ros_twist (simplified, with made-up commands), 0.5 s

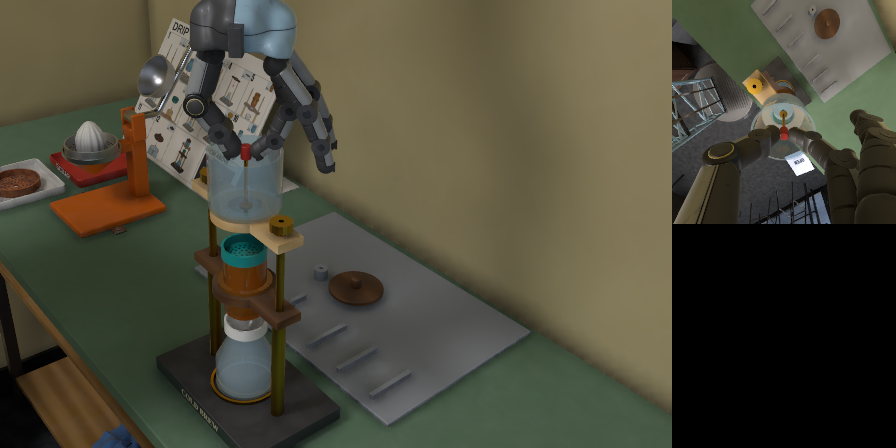R 556 1 394, 1 -1 -100, 96 -27 1, 8, tips 0 -17 175, 30 95 176, 0 14 177, -30 95 176. Base. Camera 448 -808 771, 23 83 -51, 97 -23 6

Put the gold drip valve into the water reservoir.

twist: {linear: {x: -0.002, y: -0.001, z: -0.014}, angular: {x: 0.00, y: 0.00, z: 0.00}}
gripper: {position: 0.000}
thumb: {thumb_x: 0.000, thumb_y: 0.000, thumb_z: 0.000}
index: {index_x: 0.000, index_y: 0.000, index_z: 0.000}
middle: {middle_x: 0.000, middle_y: 0.000, middle_z: 0.000}
ring: {ring_x: 0.000, ring_y: 0.000, ring_z: 0.000}
cmd_vel: {linear: {x: 0.000, y: 0.000}, angular: {z: 0.000}}
